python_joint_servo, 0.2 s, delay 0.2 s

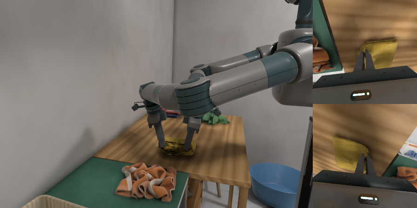R joints 74 -11 -99 90 -116 98 95, 484 162 817, 22 -18 -96, -11 97 -21, 8. L joints 71 36 -85 90 -90 83 -120, 593 169 817, -20 -17 -96, 15 -98 15, 7. Torso joints 713. Base. Camera 334 1135 1254, 28 -93 -24, -96 -29 1
right.servo_j([1.288, -0.190, -1.723, 1.570, -2.030, 1.703, 1.656])
right.gripper.move(0.008)
left.servo_j([1.242, 0.624, -1.479, 1.563, -1.570, 1.448, -2.097])
left.gripper.move(0.007)
torso.move(0.713)
base.move(0.000, 0.000, 0.000)

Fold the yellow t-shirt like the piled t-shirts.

right.servo_j([1.289, -0.190, -1.719, 1.568, -2.024, 1.704, 1.654])
left.servo_j([1.244, 0.626, -1.478, 1.568, -1.571, 1.449, -2.094])
left.gripper.move(0.008)
